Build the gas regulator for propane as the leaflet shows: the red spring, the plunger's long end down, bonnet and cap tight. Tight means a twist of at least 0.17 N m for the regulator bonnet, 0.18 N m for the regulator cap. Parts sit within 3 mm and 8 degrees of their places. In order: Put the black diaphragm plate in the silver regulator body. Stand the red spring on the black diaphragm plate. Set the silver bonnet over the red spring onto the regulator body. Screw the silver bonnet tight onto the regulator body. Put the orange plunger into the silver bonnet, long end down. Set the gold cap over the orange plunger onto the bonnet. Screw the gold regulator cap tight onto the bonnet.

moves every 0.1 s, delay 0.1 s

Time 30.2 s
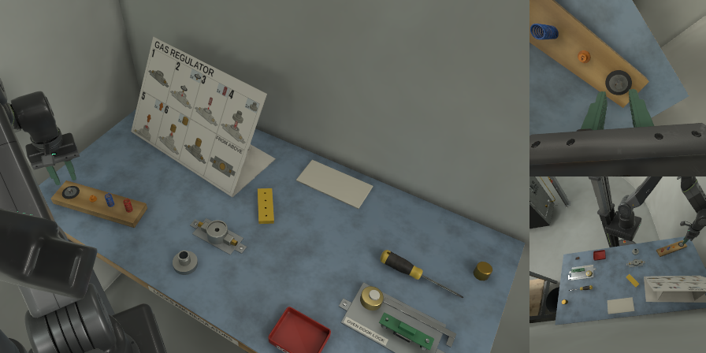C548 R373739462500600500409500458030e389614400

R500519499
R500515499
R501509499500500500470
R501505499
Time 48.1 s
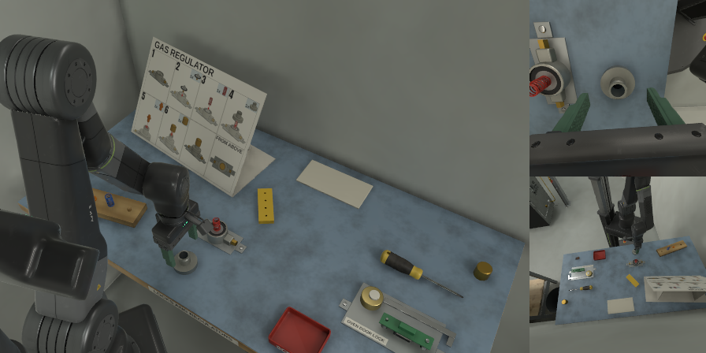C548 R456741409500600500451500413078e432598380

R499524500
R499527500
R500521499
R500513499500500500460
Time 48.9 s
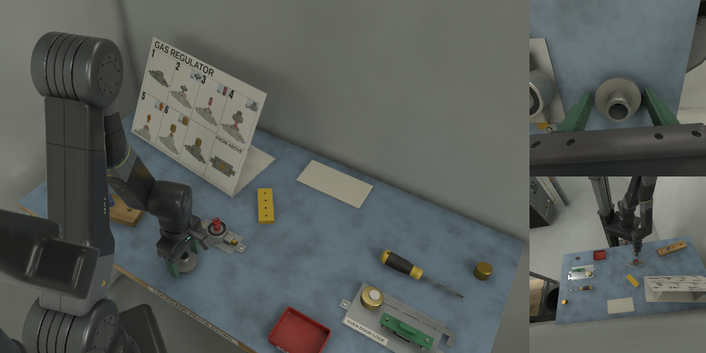C548 R456755409499600500451500413060e436606397

R500500500500500500490
R500500500500500500490
R499500499500500500490
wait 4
R500492500500495500500
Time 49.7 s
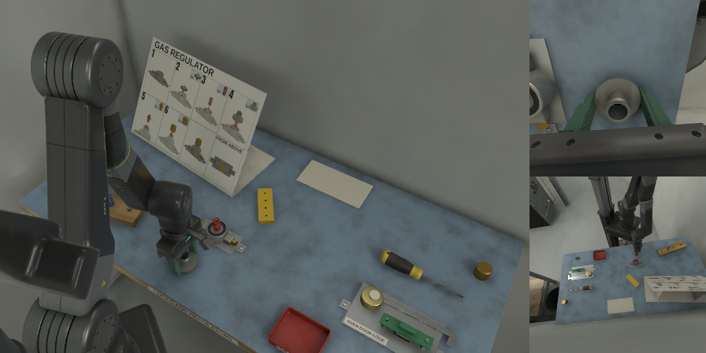C548 R456755409499600500451500413058e436606397

R500484500500490500500
R502474501500485500500
R506467506500482500500
R513464515500481500500
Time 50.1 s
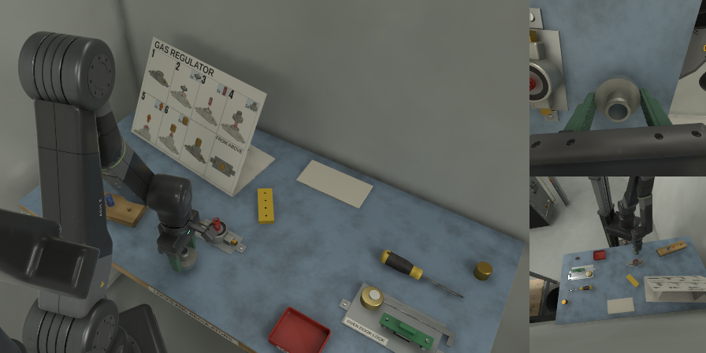C548 R456748410499600500464499407058e434602389

R521467524500481500500
R528477531500481500500
R531488534500482500500
R527499530500485500500
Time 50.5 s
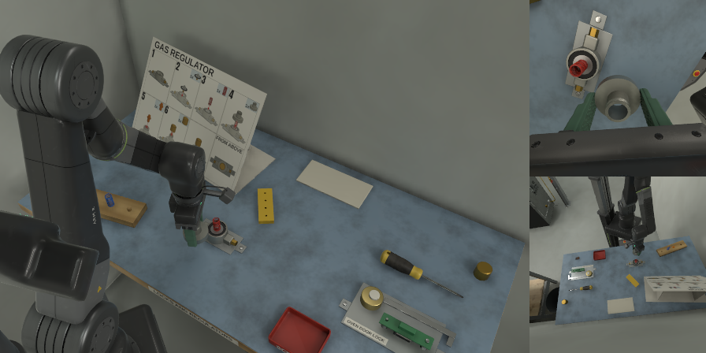C548 R465734420499600500492500400058e435598380

R520507523501488500500
R510511512501493499500
R502511503
R498506498
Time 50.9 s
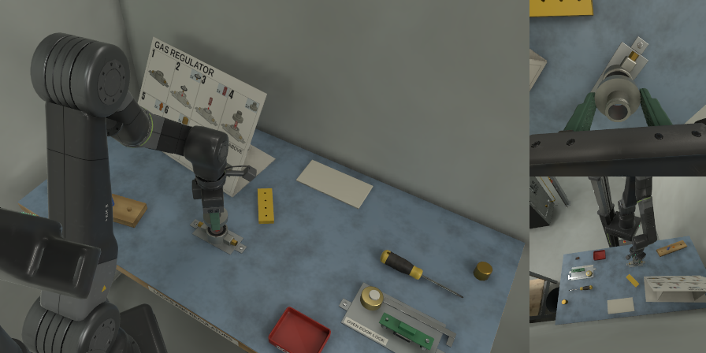C548 R475737430499600500511500401058e441603388

hold
R500499499
hold
hold
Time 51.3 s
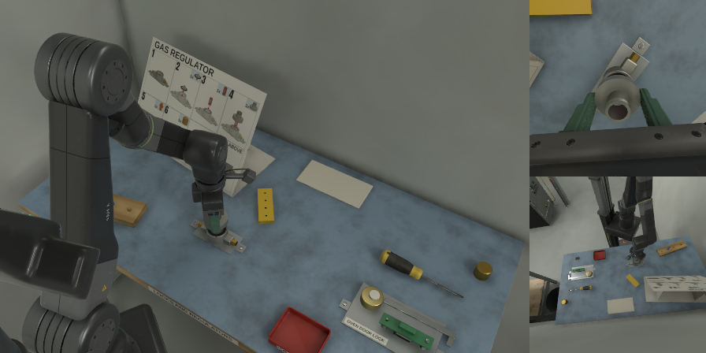C548 R474738430500600500511500401058e441603390

R499501499
R499502499
R499503500
R500504500
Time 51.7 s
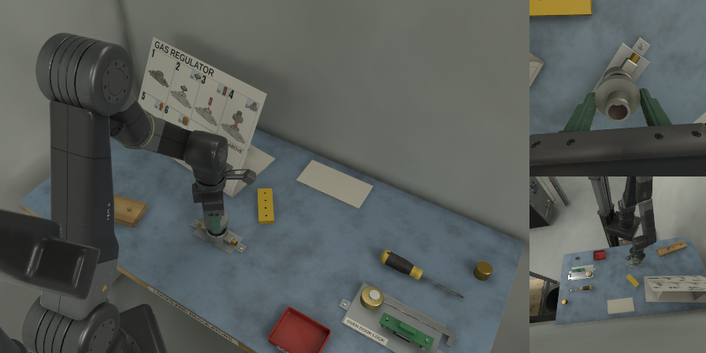C548 R474739430500600500511500401058e441604390

R500505499
R499505499
R499505499
R499505499
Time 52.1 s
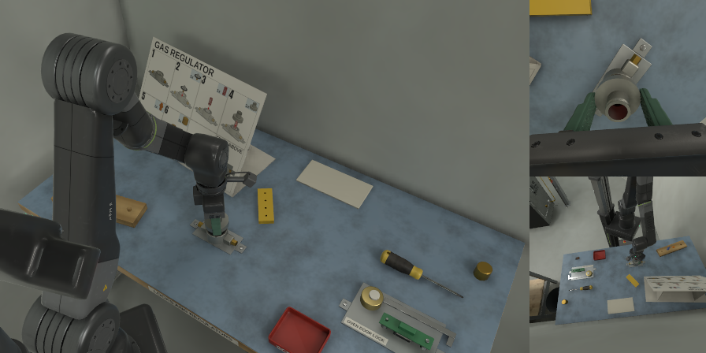C548 R474741430500600500510500401058e442605392

R499504499
R499504500
R500505499
R500505499
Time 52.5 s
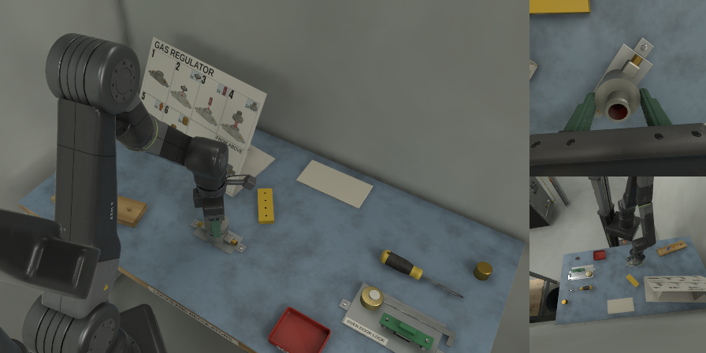C548 R474744430500600500510500401058e443606394

R499505499
R499504499
R499503499
R500503499
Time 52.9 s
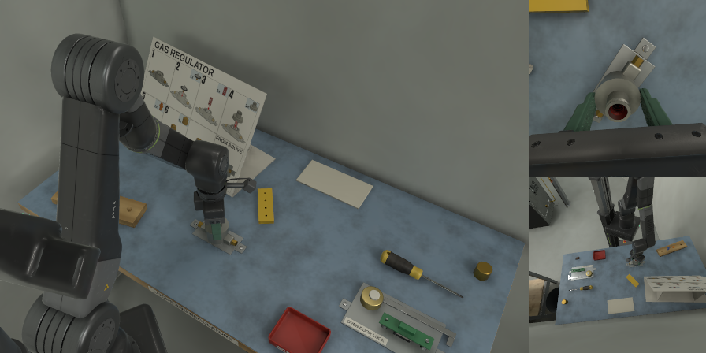C548 R474746430500600500511500401058e444607396

R500503499
R500503500
R500499499
hold
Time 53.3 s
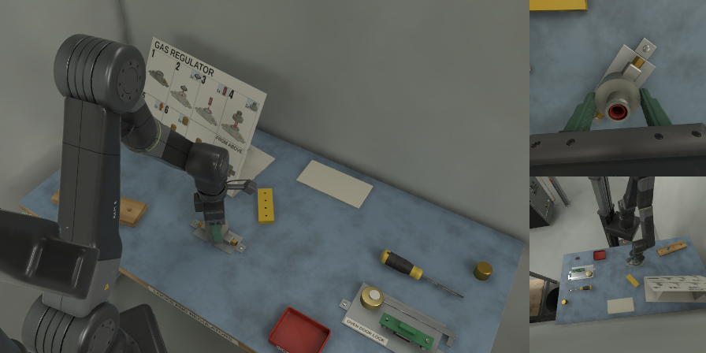C548 R474747430500600500511500401058e444608397

hold
hold
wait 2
R500499500500523500500
R500499500500546500500
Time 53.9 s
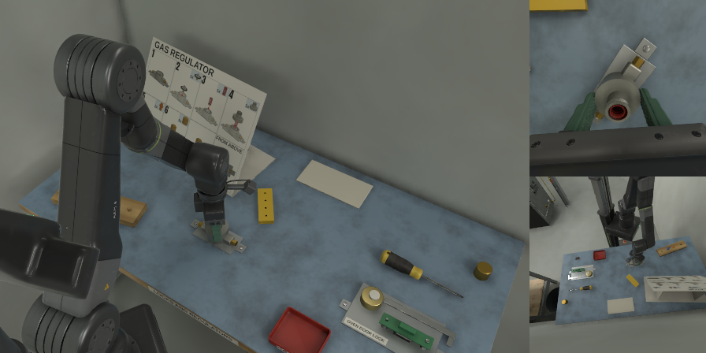C548 R474747430500600500506500400058e444608397

R500499500500553500500
R500499500500554500500
R500499500500555500500
R500499500500555499500
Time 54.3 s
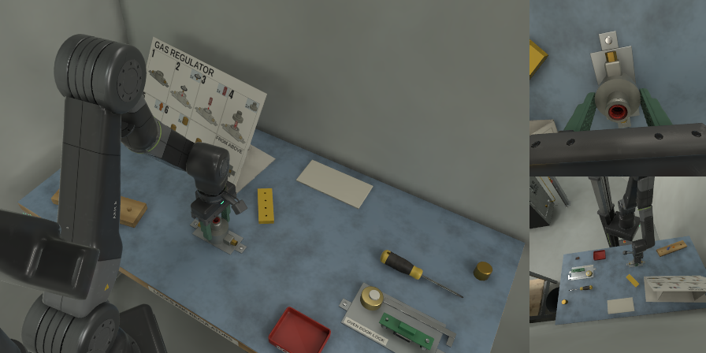C548 R474747430499600500432500427058e444608397

R500499500500554499500
R500499500500554500500
R500499500500554500500
R500499500500554499500
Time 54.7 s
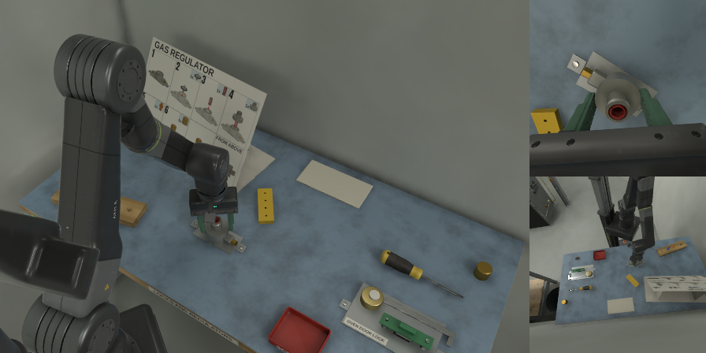C548 R474747430499600500400499491058e444608397

R500499500500554499500
R500499500500554499500
R500499500500554499500
R500499500500554499500
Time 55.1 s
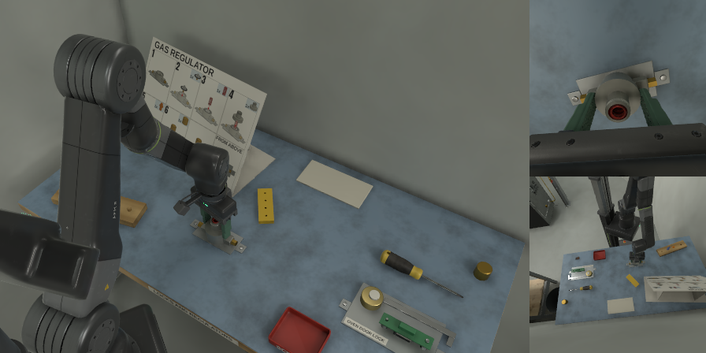C548 R474748430500600501433499574058e444608397

R500499500500554499500
R500499500499554499500
R500499500499554500500
R500499500499554500500
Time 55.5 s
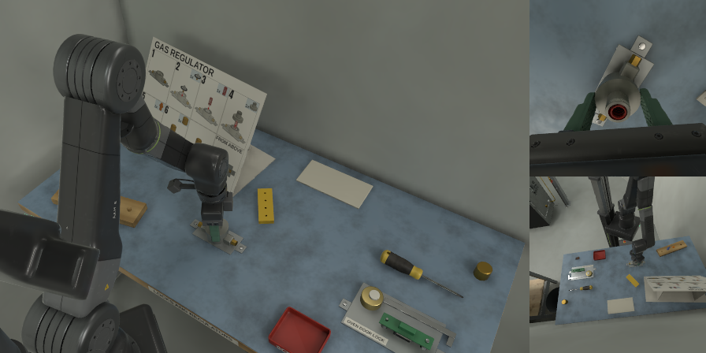C548 R474748430500600501510499600058e444608397

R500499500499554499500
R500499500499554499500
R500499500500554500500
R500499500500554500500
